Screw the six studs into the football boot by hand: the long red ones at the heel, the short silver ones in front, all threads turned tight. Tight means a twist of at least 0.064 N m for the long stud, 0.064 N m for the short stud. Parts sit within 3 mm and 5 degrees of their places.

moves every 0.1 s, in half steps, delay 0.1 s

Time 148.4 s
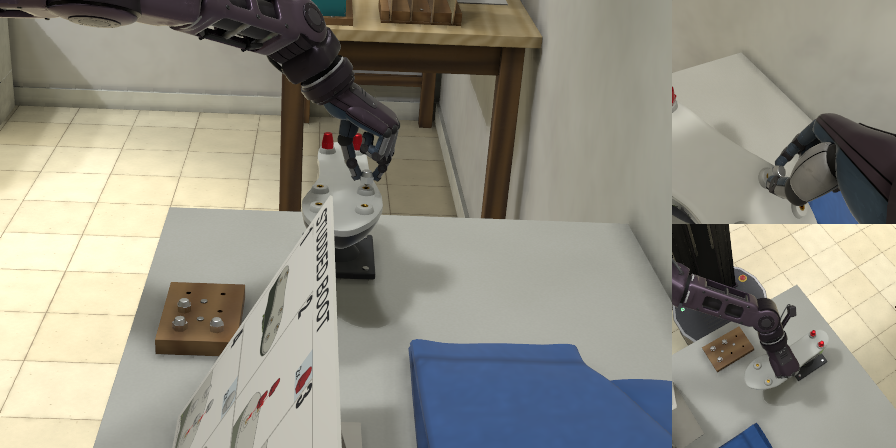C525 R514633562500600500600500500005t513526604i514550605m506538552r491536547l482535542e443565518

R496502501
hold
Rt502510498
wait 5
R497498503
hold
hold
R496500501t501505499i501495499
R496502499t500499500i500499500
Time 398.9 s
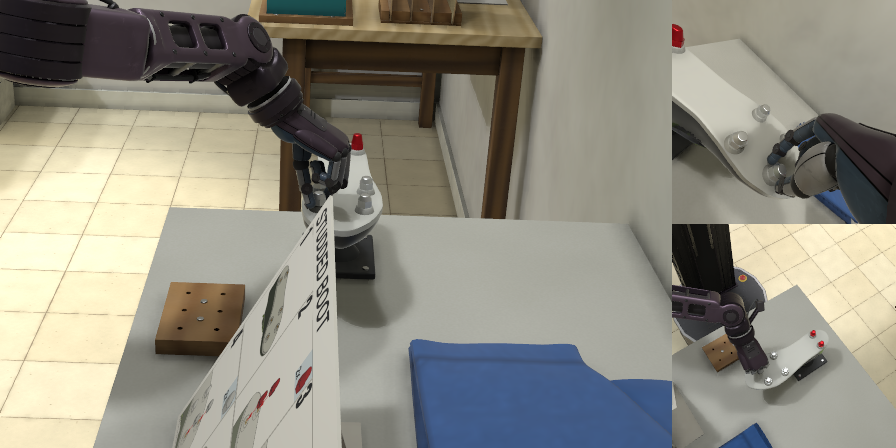C525 R499635548500600500600500500000t503530605i523546605m505538558r492534553l482533548e433574497

Rt512509498i495490496
Rt512509498
Rt512511497i497490495
Rt511513496i497489495
Rt510514495i497488494
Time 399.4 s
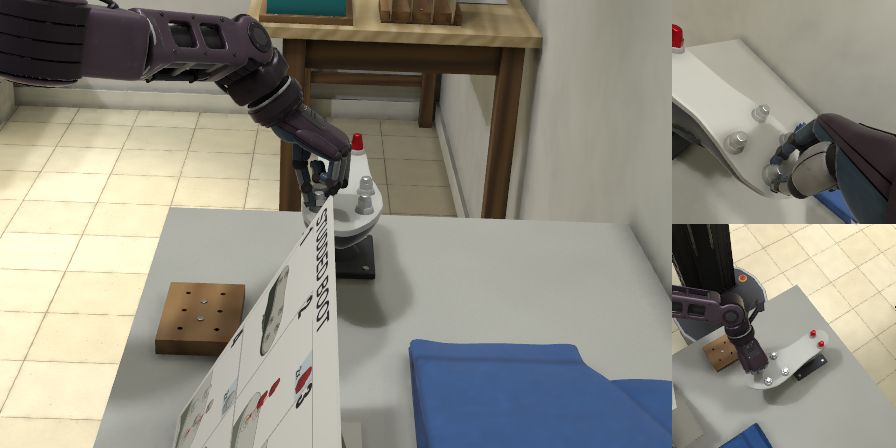C525 R499635548500600500600500500003t508528605i519548606m505538558r492534553l482533548e433574497

hold
Rt508515494i499486494
hold
hold
R497498503t501498500i497502500
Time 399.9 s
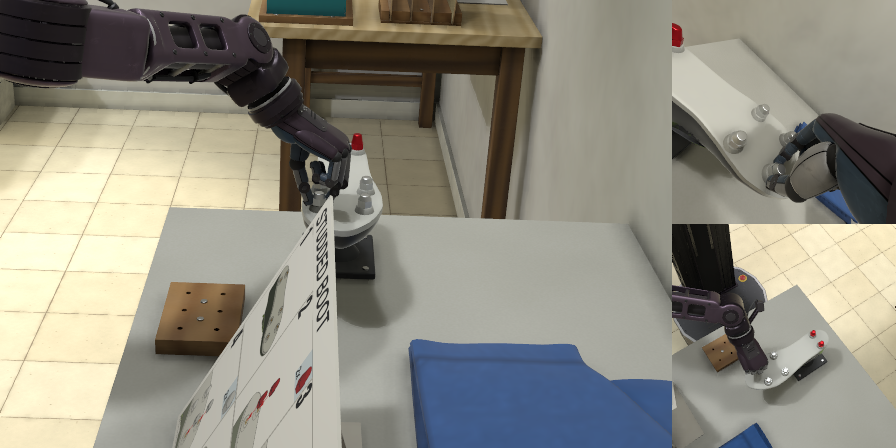C525 R499635548500600500600500500004t513527605i515549606m505538558r492534553l482533548e433574497

Rt501495500i497505500
Rt500496500
Rt495498500i504502500
Rt490502500i509499500
Rt488505500i511496500
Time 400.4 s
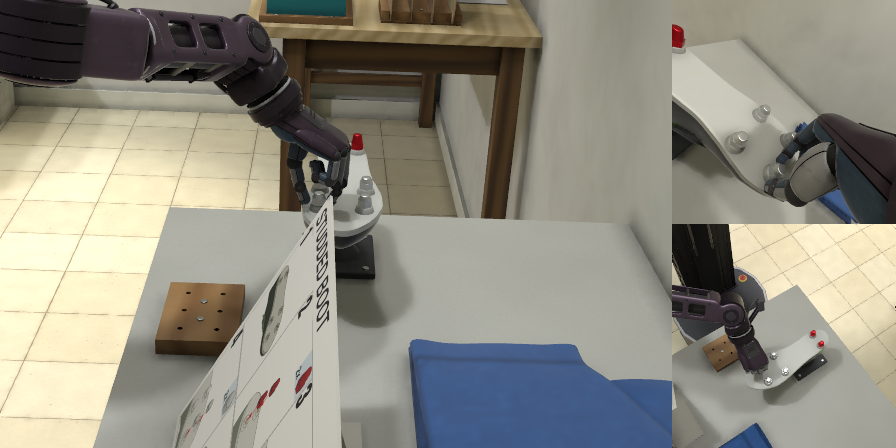C525 R499635548500600500600500500010t511523605i515554606m505538558r492534553l482533548e433574497

Rt492506500i508494500
Rt500509499i501492498
Rt508512498i495488496
Rt511514497i493486495
Rt513509499i495490497
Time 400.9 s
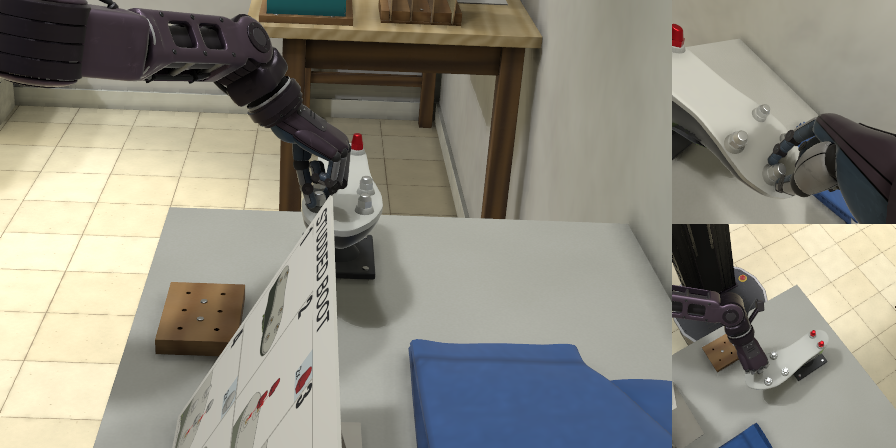C525 R499635548500600500600500500000t503531604i522546605m505538558r492534553l482533548e433574497

hold
Rt512510498
Rt510512496i496488495
Rt510513495i496487494
Ri496487494
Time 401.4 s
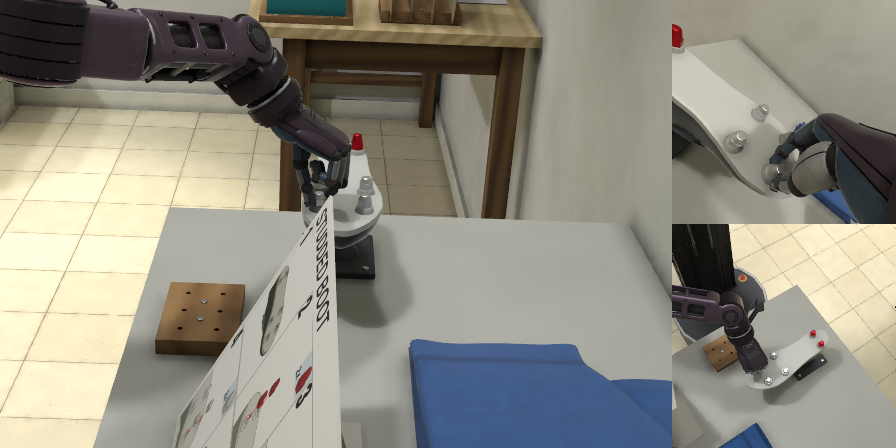C525 R499635548500600500600500500002t508528605i519548606m505538558r492534553l482533548e433574497

Rt509515495
Rt508516494i498486494
hold
Rt502499500i498501500
Rt501496500i500504500
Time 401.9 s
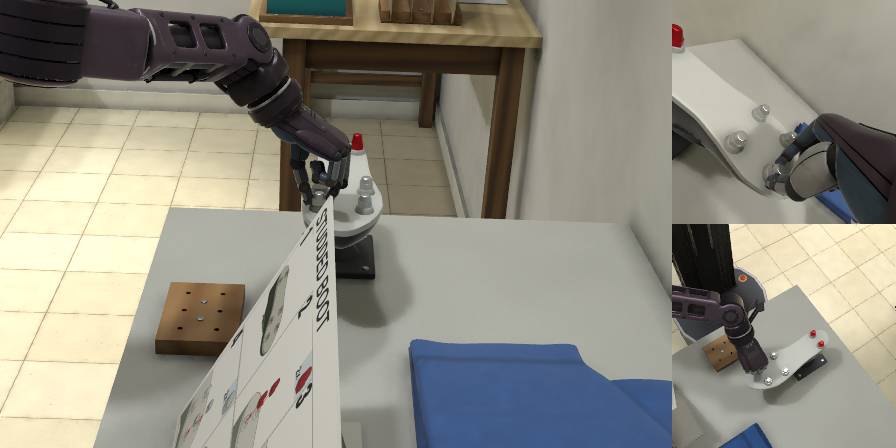C525 R499635548500600500600500500004t514527605i513550606m505538558r492534553l482533548e433574497

Rt500495500i499504500
Rt497497499i502503499
Rt492500500i507500500
Rt489504500i511497500
Rt489505500i510495500
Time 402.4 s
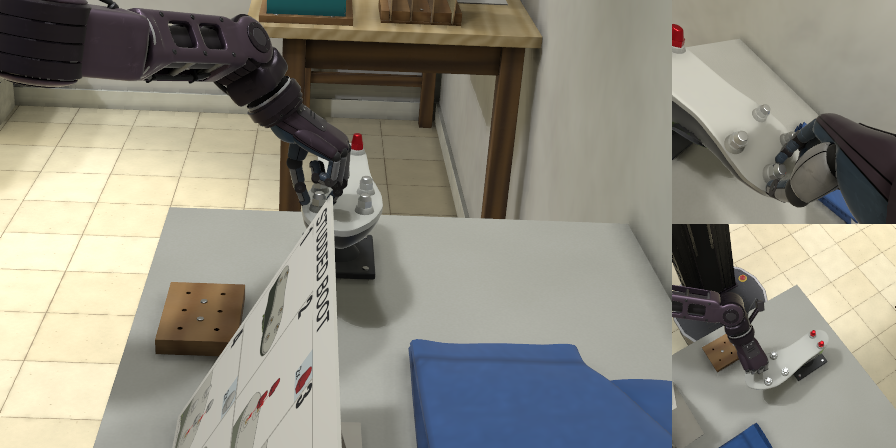C525 R499635548500600500600500500010t509523605i517554606m505538558r492534553l482533548e433574497

Rt496508499i504493499
Rt504511499i497489498
Rt510514498i493486496
Rt513509499
Ri495490496
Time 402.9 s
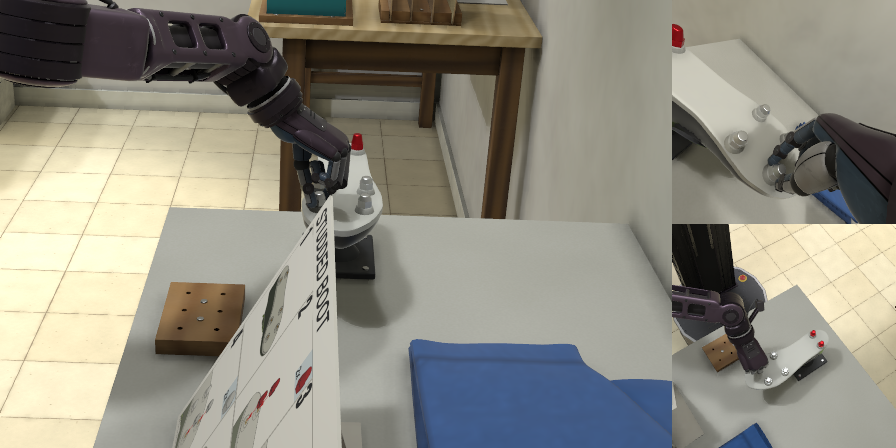C525 R499635548500600500600500500000t503531605i521546606m505538558r492534553l482533548e433574497

Rt512509498
Rt511511497
Rt510513496i497488495
Rt510514495i497487494
hold
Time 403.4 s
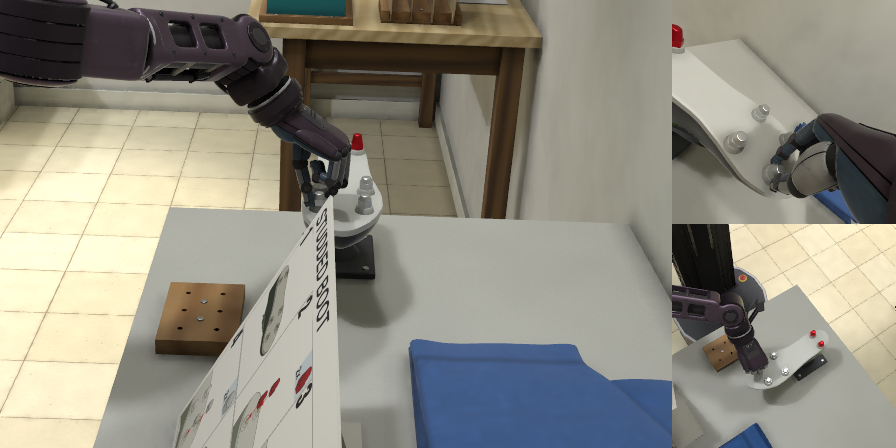C525 R499635548500600500600500500003t509528606i518549606m505538558r492534553l482533548e433574497

Rt508515494
Ri500485494
Rt502500499i498500499
Rt502497500i498503500
Rt502495500i499505500
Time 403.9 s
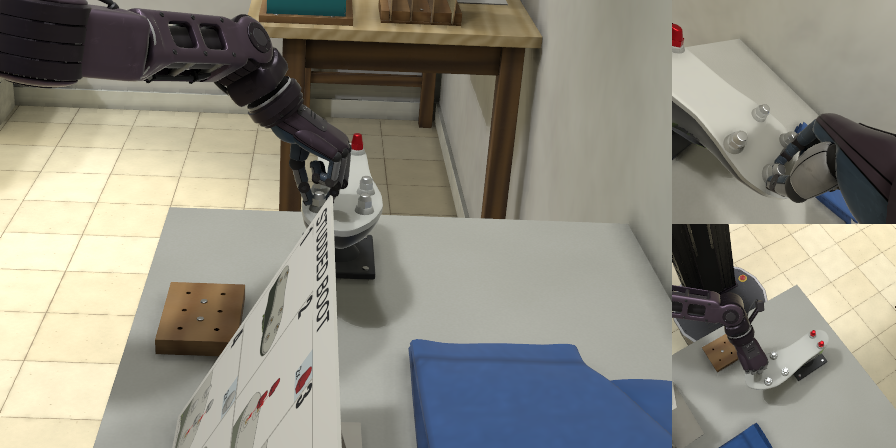C525 R499635548500600500600500500006t513526605i514551606m505538558r492534553l482533548e433574497

Rt499497500i500503500
R498500501t494499500i505501500
Rt489502500i509498500
Rt489505500i511495500
Rt493507499i506494499
